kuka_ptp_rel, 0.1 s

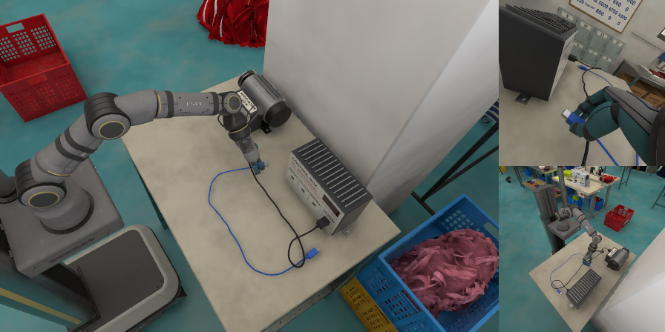R joints 9 47 1 66 -45 66 127, 597 -204 57, 31 -12 -94, -36 -93 0, 12, tips 12 26 104, 18 51 105, 3 51 104. Torso joints 493. Base. Camera 227 -634 925, 33 43 -84, 82 -57 3

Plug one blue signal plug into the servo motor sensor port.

PTP_REL {A1 -0.43, A2 -0.93, A3 0.12, A4 1.29, A5 -0.27, A6 -0.54, A7 -0.04}
GRIP(0.0)
SET_thumb({thumb_x 0.1, thumb_y -2.0, thumb_z 0.1})
SET_index({index_x 0.1, index_y 0.9, index_z 0.1})
